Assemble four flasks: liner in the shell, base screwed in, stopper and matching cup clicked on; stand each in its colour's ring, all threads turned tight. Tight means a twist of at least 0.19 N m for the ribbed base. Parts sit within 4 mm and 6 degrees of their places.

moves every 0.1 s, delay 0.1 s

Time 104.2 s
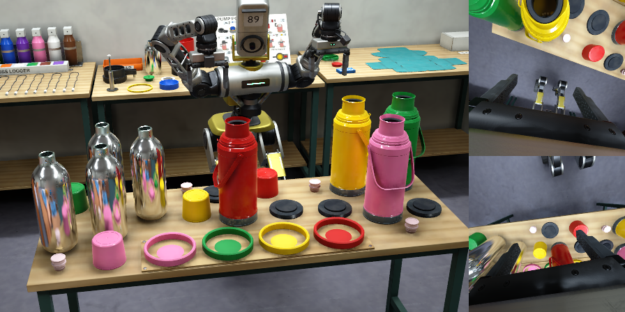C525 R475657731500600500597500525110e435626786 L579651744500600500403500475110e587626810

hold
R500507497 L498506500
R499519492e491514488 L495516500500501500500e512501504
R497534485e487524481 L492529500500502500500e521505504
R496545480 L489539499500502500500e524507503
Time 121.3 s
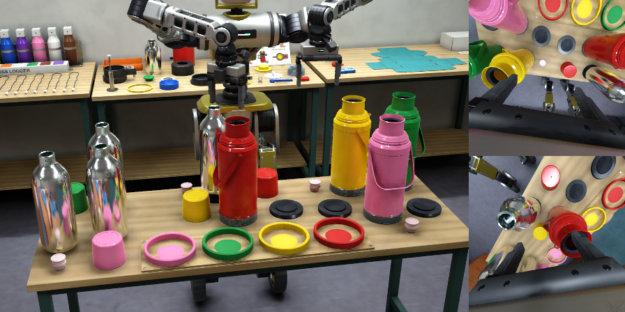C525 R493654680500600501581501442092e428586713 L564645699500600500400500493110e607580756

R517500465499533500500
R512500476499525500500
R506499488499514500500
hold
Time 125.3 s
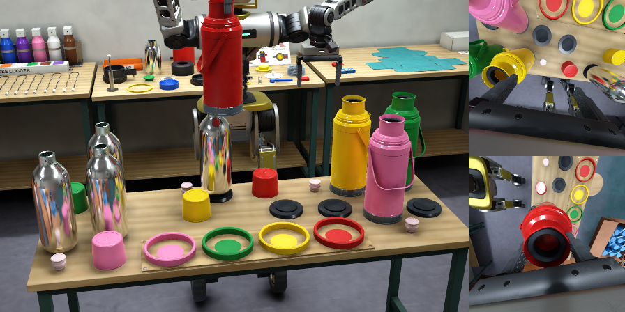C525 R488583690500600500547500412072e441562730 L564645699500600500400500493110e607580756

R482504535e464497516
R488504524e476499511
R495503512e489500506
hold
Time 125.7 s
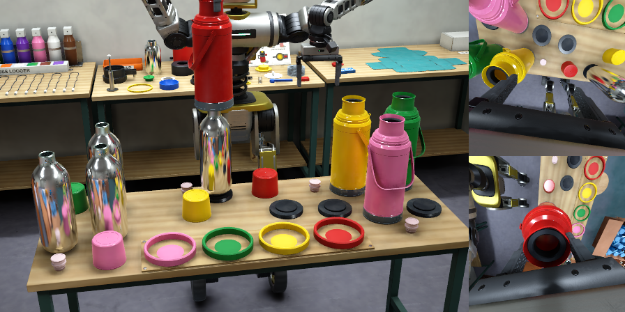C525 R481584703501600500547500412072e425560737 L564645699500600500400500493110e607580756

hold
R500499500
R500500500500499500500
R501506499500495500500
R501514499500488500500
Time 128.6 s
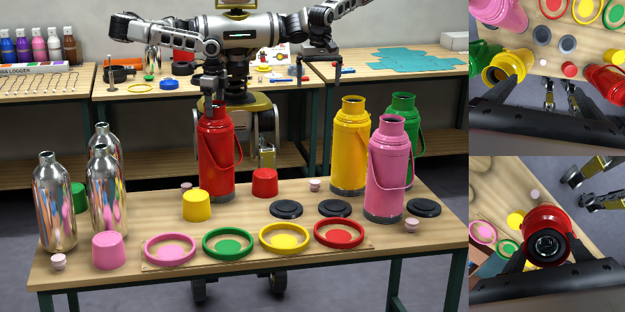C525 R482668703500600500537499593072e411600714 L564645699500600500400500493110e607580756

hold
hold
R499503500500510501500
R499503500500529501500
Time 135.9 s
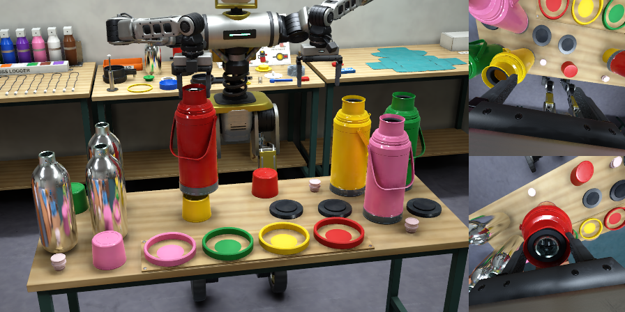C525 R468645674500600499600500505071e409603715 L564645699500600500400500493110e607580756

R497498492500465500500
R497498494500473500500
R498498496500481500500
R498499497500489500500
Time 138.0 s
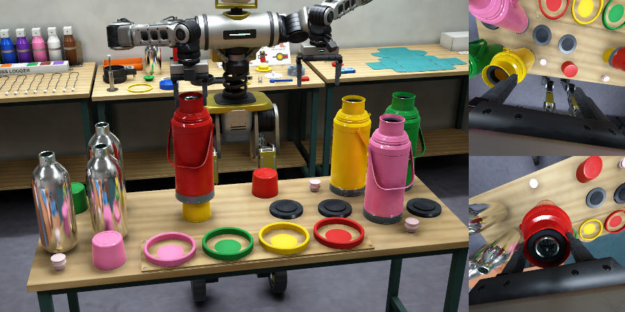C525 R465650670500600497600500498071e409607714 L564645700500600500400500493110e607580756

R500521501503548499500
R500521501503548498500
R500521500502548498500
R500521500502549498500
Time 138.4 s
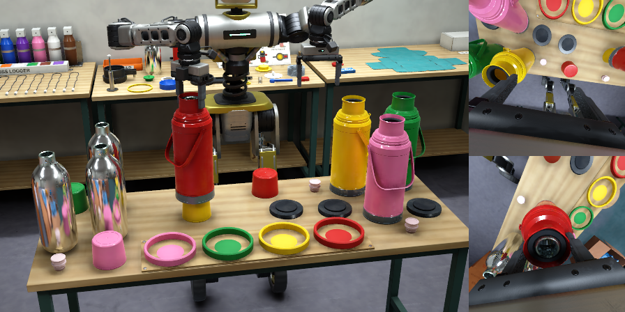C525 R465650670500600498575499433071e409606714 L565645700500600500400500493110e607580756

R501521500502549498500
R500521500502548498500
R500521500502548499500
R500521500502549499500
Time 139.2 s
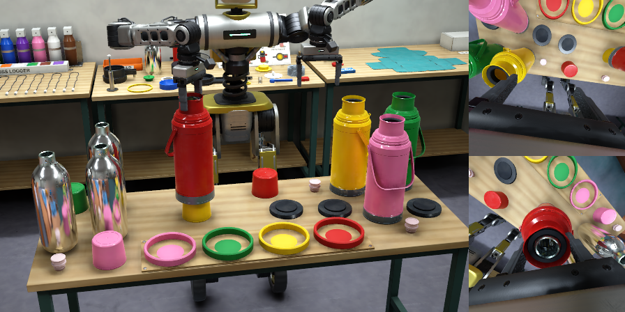C525 R465650669501600498446499416071e409606714 L564645700500600500400500493110e607580756

R500521501502549499500
R500521501503548499500
R500522501503548499500
R500521501503548499500
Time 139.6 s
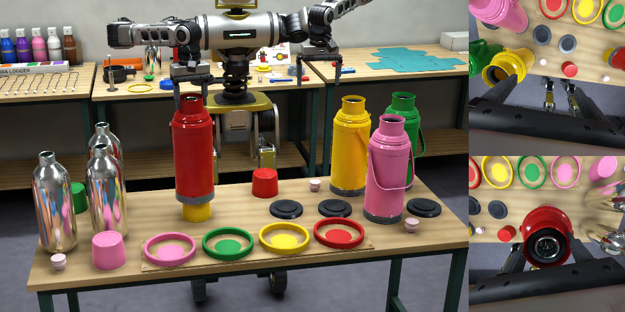C525 R465651669500600497404499471071e409606714 L564645700500600500400500493110e607580756

R500521501503549498500
R500521501503549498500
R500521501503549498500
R500521501502549498500
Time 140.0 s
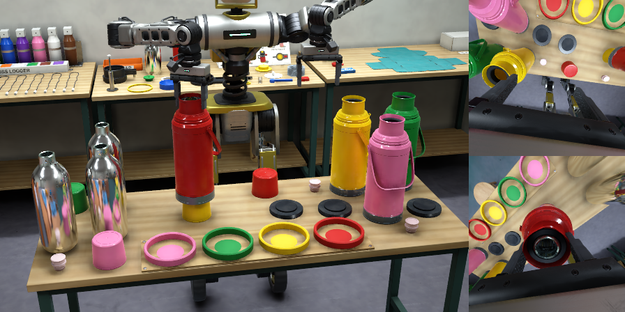C525 R465651670499600497408500539071e409605714 L564645700500600500400500493110e607580756

R500521500502540498500
R499520500502524499500
R498520500502515499500
R499500498500499500500
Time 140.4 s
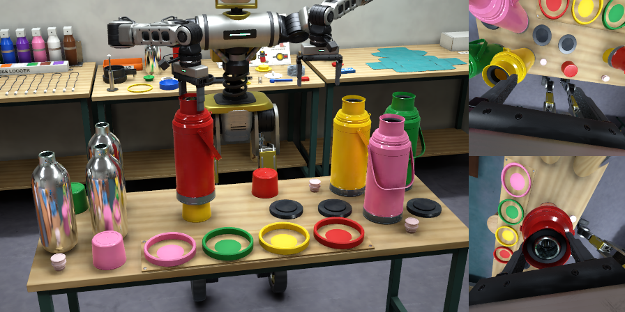C525 R466651670500600498435502576071e409605714 L565644700500600500400500493110e607580756

R499500497
R500500498
hold
hold
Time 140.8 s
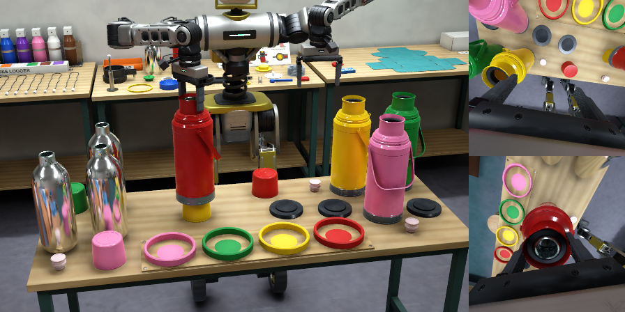C525 R466651669500600497433502574071e409605714 L564645699500600500400500493110e607580756

R504490500503501500500
R510479500504503500500
R524474499502510499500
R536480498499518500500
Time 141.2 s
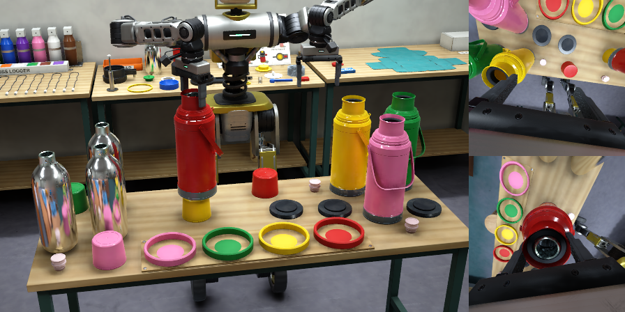C525 R469646669499600502436498577071e412604713 L564645699500600500400500493110e607580756

R547491497499522500500
R552502497499524500500
R548514497500524499500
R539523498500525500500
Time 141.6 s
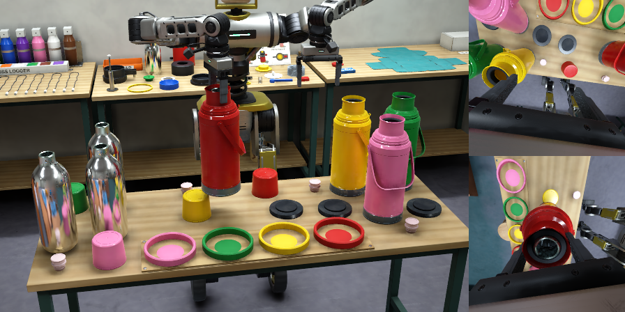C525 R489645668500600500465500594071e427600708 L564645699500600500400500493110e607580756

R524535499500525500500
R512543500500524500500
R502541501501520500500
R499533502501516500500
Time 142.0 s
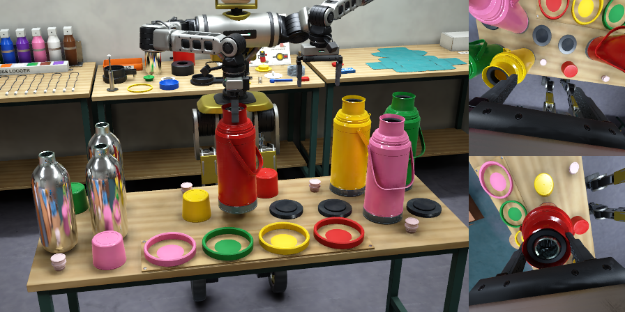C525 R498661667501600500500500600071e436606705 L564645699500600500400500493110e607580756

R499521501500509500500
R500511501
R500504501
R499506500501500500526
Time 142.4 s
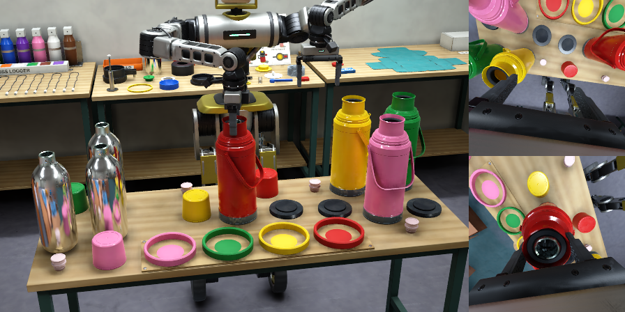C525 R498669667501600500511500599071e435611704 L564645699500600500400500493110e607580756

R499505500501500500500
hold
hold
hold
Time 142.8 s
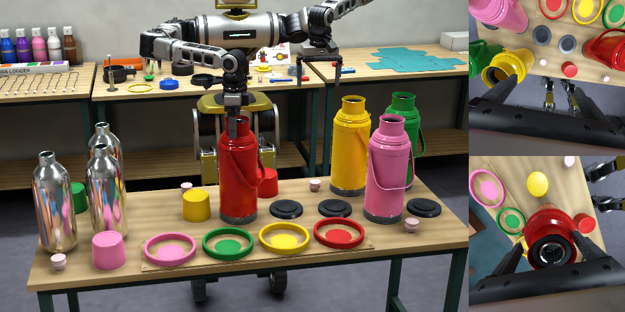C525 R498670667500600501511499599097e436611704 L564645699500600500400500493110e607580756

hold
hold
R499488500
R499475500
R497467501
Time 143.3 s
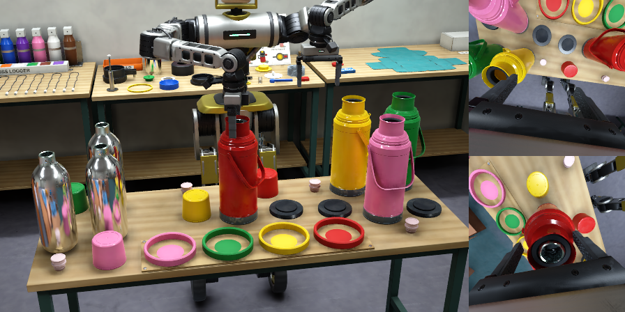C525 R498669667500600501511499599097e435611704 L564645699500600500400500493110e607580756

R494466505500500500497
R484473512500499500500
R475484519500498500500
R465495526500497500500e458494513
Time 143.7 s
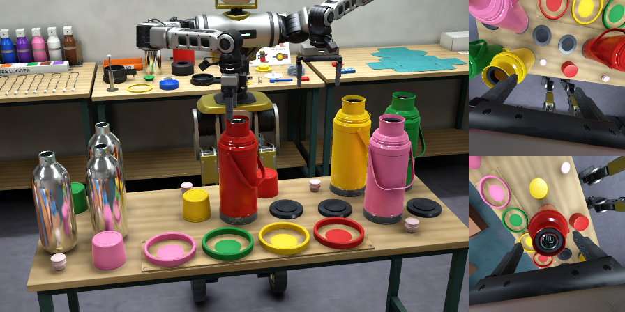C525 R495655670501600500511500599097e432604706 L565645699500600500400500493110e607580756

R460503530500496500500
R460512531501496500491
R463522529501496501487
R470533526501496501500
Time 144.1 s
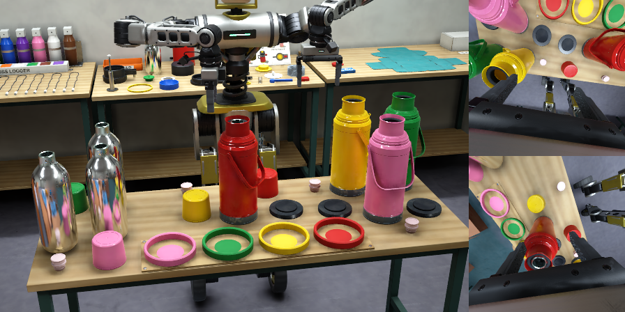C525 R479656682501600500505500600085e413604712 L564645699500600500400500493110e607580756

R476542522501495500496
R481547518501495500500
R485549516500496500495
R487550514500496500500
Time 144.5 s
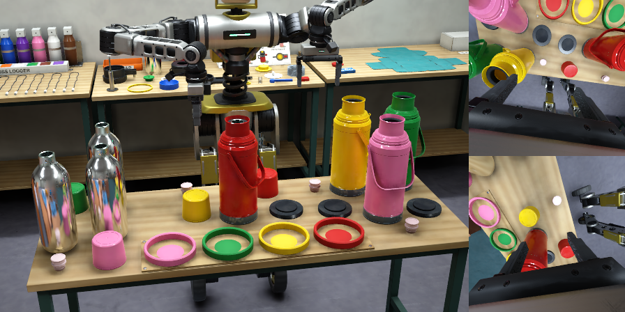C525 R468672691501600500499500600077e401612718 L564645699500600500400500493110e607580756

R489551513500496500496e491518506
R489552513500496500500e495518505
R489551513500496500496e497520504
R489551513500496500500e497520504
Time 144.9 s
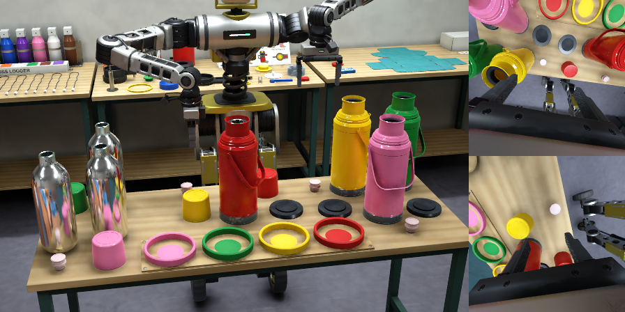C525 R463694697500600500493500600068e397620721 L564645699500600500400500493110e607580756

R489551513500496500496e499519503
R489549513500496500500
R489547513500496500500
R491537510
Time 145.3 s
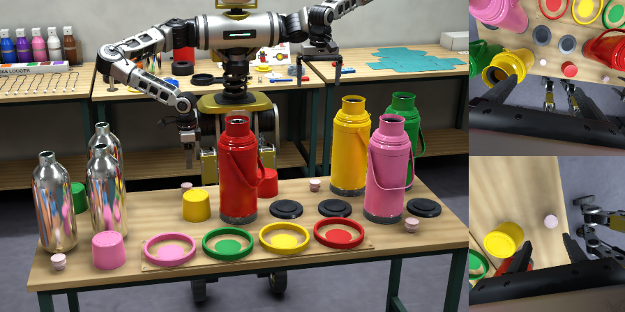C525 R458716703500600501487499599060e396629723 L564645699500600500400500493110e607580756

R494525507499499500500
R497513503499499500500
hold
R500500500
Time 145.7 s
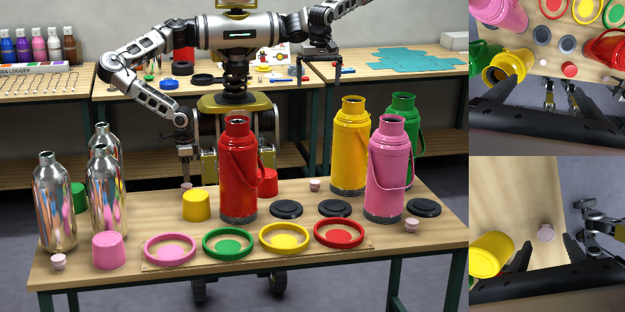C525 R455728706500600500484500599060e396635724 L564645699500600500400500493110e607580756

hold
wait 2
R500508499
R499516499500500501500
R499518500
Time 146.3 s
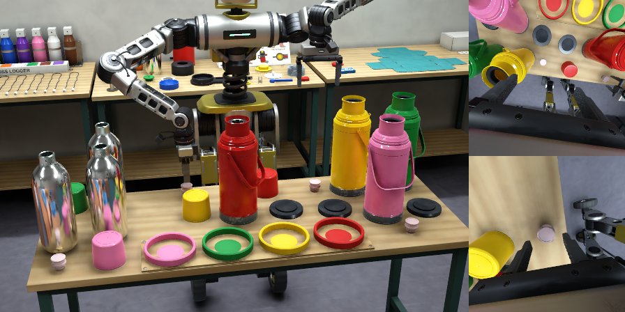C525 R455729706500600500484500599060e397635724 L564645699500600500400500493110e607580756

R500516500
R500512499
R500507500500500500460
R500503500500500500460
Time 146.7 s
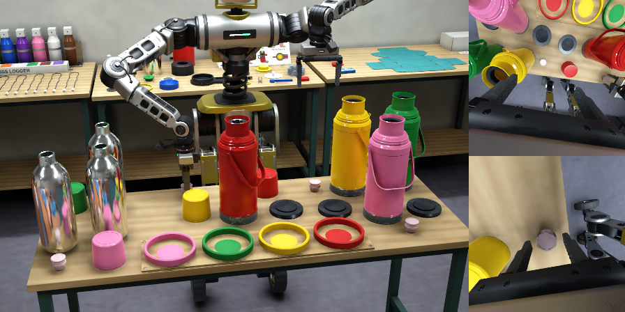C525 R455736706499600500484500599060e399639723 L564645699500600500400500493110e607580756

R500502500500500500460
R500502500500500500490
R500502500500500500490
R500502500500500500490
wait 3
R501490499e498493499
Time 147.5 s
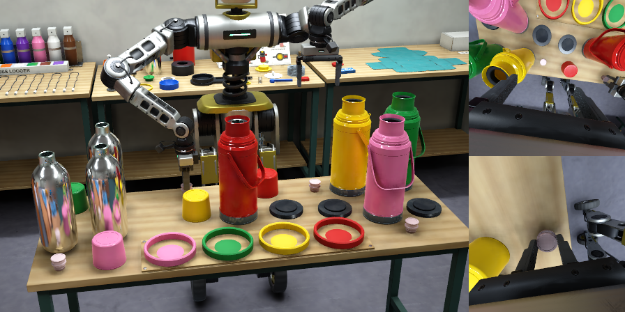C525 R455737706499600500484500599038e399639723 L564645699500600500400500493110e607580756

R502476498e495485499
R505460495e494479499
R508451493
R511447491
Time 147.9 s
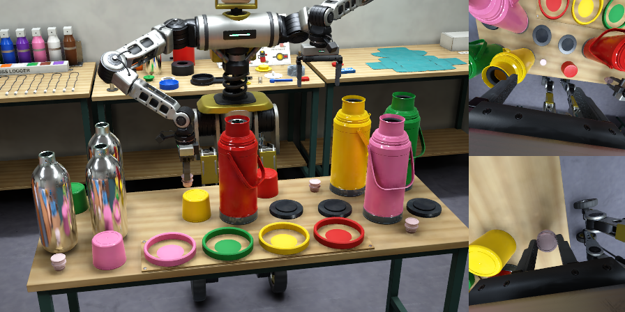C525 R456724705499600500484500599038e398634723 L564645699500600500400500493110e607580756

R513448489
R515449487
R516449487e509479491
R517450486e510477490
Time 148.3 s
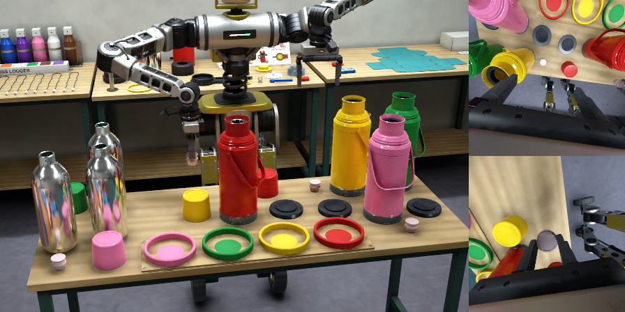C525 R462702700499600500484500599038e397625721 L564645699500600500400500493110e607580756

R517450485e511477491
R518450485
R519451485
R519452484
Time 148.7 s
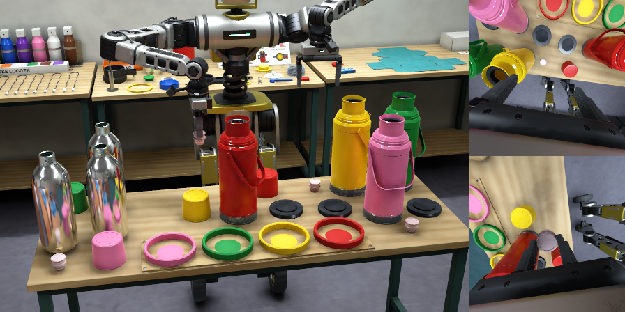C525 R470680693499600500484500599038e402615717 L564645699500600500400500493110e607580756

R520452483
R522453481
R524455479
R527462477
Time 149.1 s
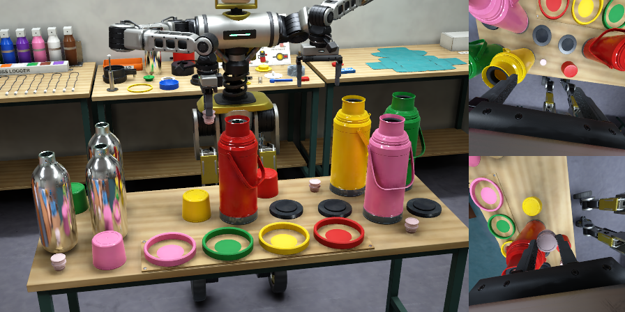C525 R479660686499600500484499599038e410607713 L564645699500600500400500493110e607580756

R530470475
R534484472
R535496471
R529504475
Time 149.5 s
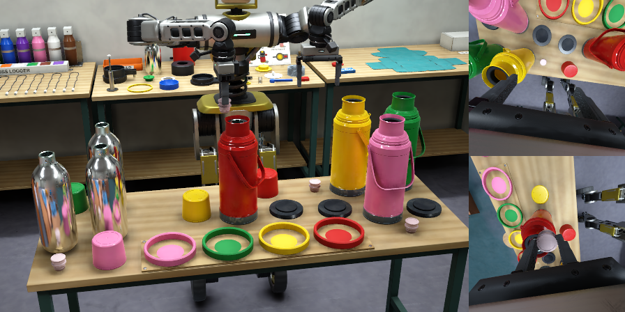C525 R492649675499600501484499599038e426601708 L564645699500600500400500493110e607580756

R521506482
R511505491
R503502497
hold
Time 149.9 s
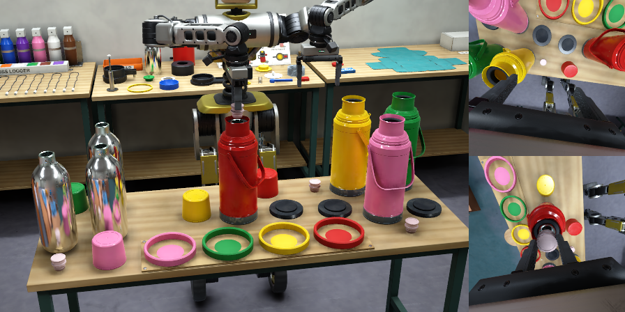C525 R500651668499600500484500599038e438602705 L564645699500600500400500493110e607580756

hold
R500504500
R501507500
R501511500
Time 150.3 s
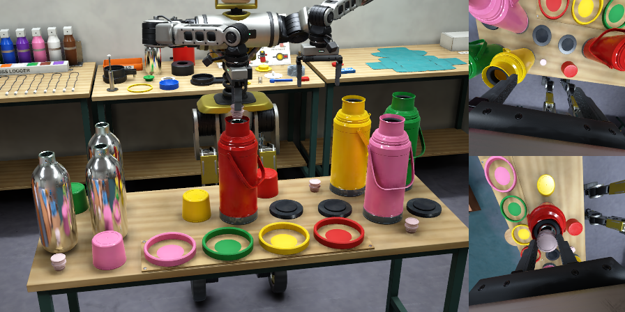C525 R500652668499600500484500599038e438603705 L564645699500600500400500493110e607580756

R500514500
R500516500
R500515500
R500515501
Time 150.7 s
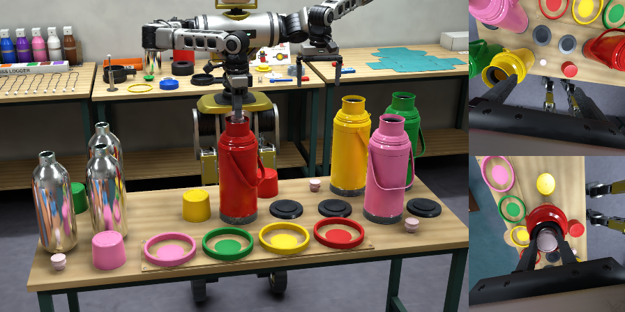C525 R500658668499600500484500599038e438605704 L564645699500600500400500493110e607580756

R500516500499500500500
R499514500
hold
hold
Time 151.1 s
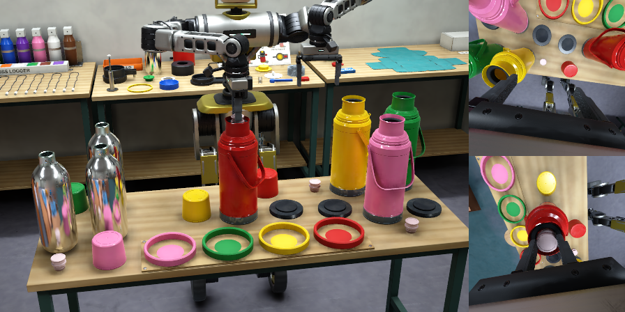C525 R500660669500600499484501599038e437607704 L564645700500600500400500493110e607580756

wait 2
R500507499
R500502499501500501510
R500500500501500500508e500495501
R500499500500500500500e499496501
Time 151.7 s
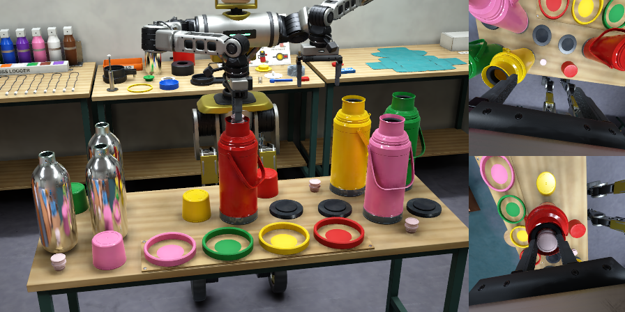C525 R500660669499600500484500599039e437607704 L564645699500600500400500493110e607580756

Re499497501
R500499500
hold
hold
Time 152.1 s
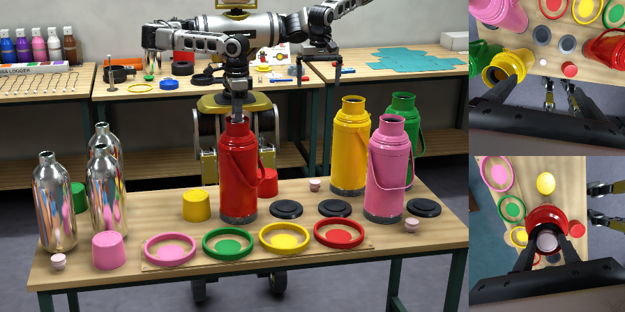C525 R500659669499600500484500599046e437605705 L564645699500600500400500493110e607580756

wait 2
R498489500 L494512501498504500500
R495478501 L486524502497509500500
R485472502 L479537504494516500500
R474474503 L474545504491522501500
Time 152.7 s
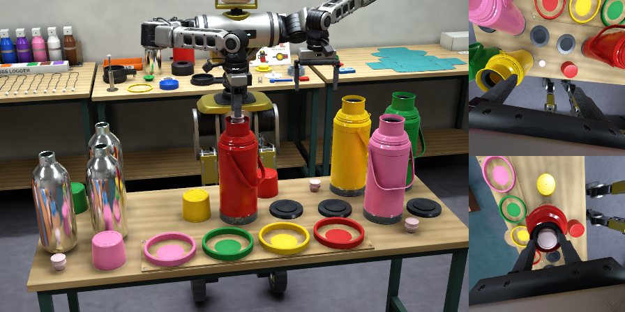C525 R499655669499600500484500599046e437603705 L562650700500600498400500499110e607582755

R462478504 L472549505490525502500e504523486
R454484505 L472549505490526503500
R449491505 L471549505491526504500
R447495505 L471549505491526504500
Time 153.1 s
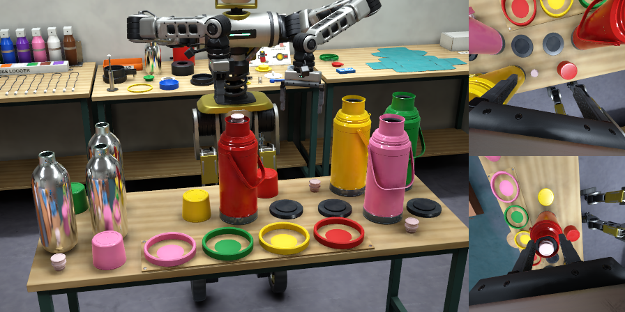C525 R484645670499600499484501599046e424599709 L550670701495599485406500534110e608590749

R447498506 L471548505491525505500
R447499506 L471548506492525507500
R448500506 L471549507493526508500e492532483
R448501506 L471549507493526508497
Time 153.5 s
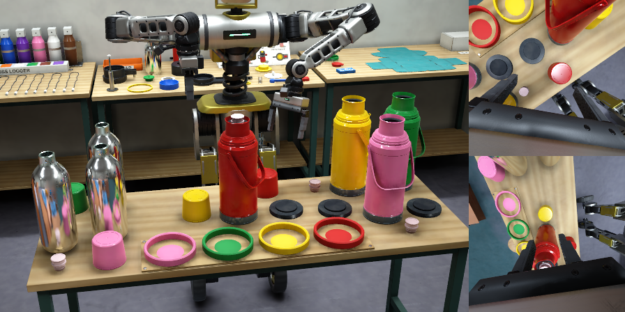C525 R461644673500600499484501599046e406601717 L538691704480595478425500566110e606602741

R447502506 L472548507493525508500
R447502505 L474546507494524508500
R449502505500500500500 L480537505496518506500
R452502505 L487526503498512504500
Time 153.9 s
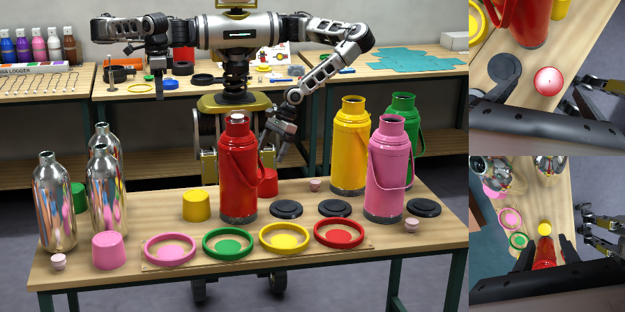C525 R439644675500600500484500599046e392605728 L525711707460590480455500589107e601617735

R461501505 L493513501499506502500
R473500503
R487500501 L501501500
hold
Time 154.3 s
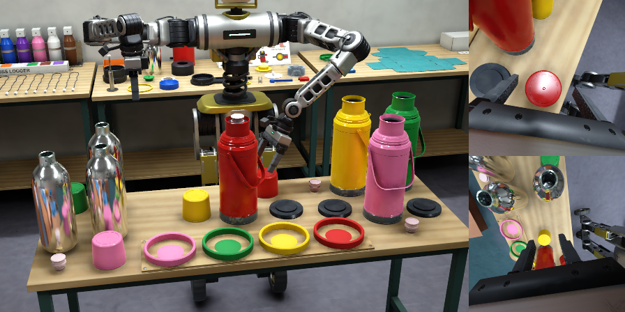C525 R422645677500600499484501599046e384608737 L521718708455588484466500594107e598622733

hold
hold
hold
L500512499
L500525499
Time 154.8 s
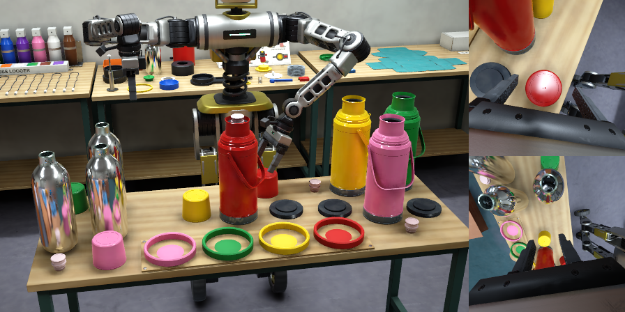C525 R421645677500600500484500599046e384608737 L522718708455588483465500594107e598622733

L500530500
L500526500500500500492
L500518500
L500511500
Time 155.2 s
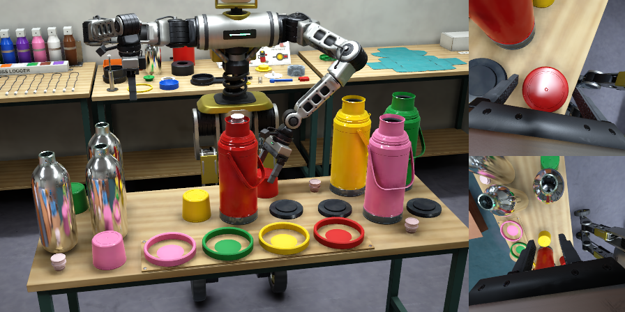C525 R421645677500600500484500599046e384608737 L522729708455588484465500594105e596631732

L500506499500499500492
L500503500
L500501499500500500492
hold
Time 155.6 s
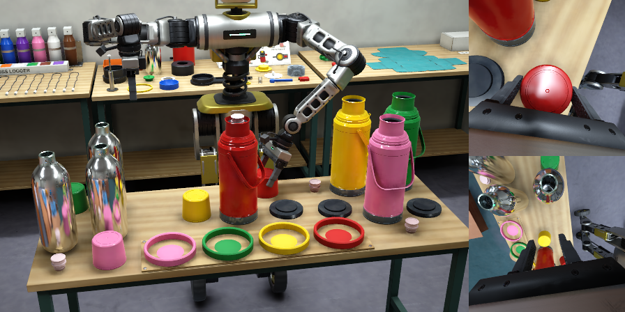C525 R421645677500600500484500599046e384608737 L522733708455588483465500594091e595634732

L500500500500500500492
hold
L500498500
L500487500500500500492
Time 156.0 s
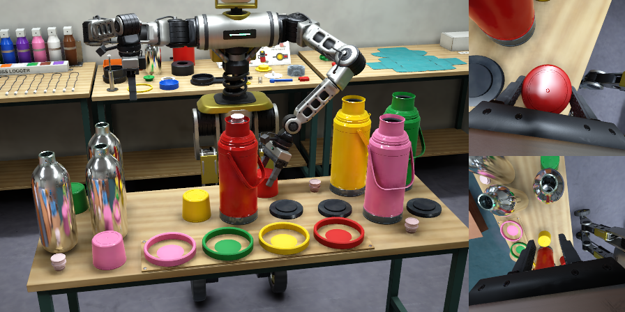C525 R421645677500600500484500599046e384608737 L522733708455588484465500594081e595634732

L500474500500499500500
L500460500500495500500
L500450500500492500500
L500445500500488500492
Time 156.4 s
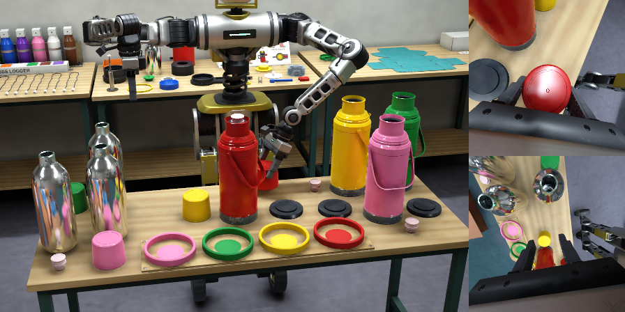C525 R421645677500600500484500599046e384608737 L522723708456588482462500592079e599627733

L499444499500486500500
L498445497500485500500
L496445495500485500500e502469504
L495446491500484500500
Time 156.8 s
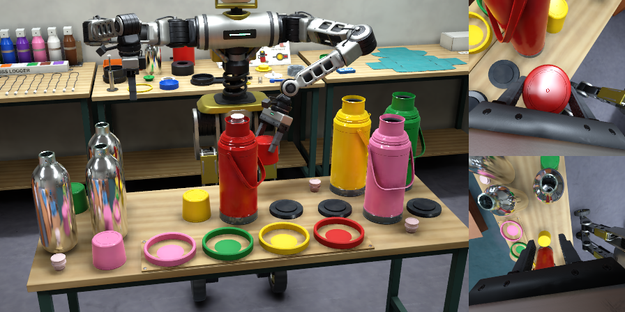C525 R421645677500600500484500599046e384608737 L522699707460588474445500583078e605616738

L493447488500484500500
L492447485500484500500
L491447484500485500500
L491448482500485500500
